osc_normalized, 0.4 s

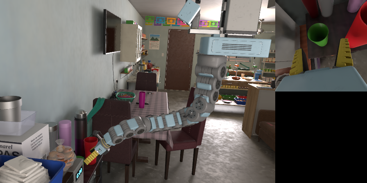R 771 153 966, 72 2 -70, 3 -100 0, 92. Base. Camera 394 1240 1629, 10 -97 -22, -99 -11 5

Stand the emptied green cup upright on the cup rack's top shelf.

[-0.201, -0.006, 0.195, -0.008, 0.001, 0.008, -1.00, 0.000, 0.000, 0.000]
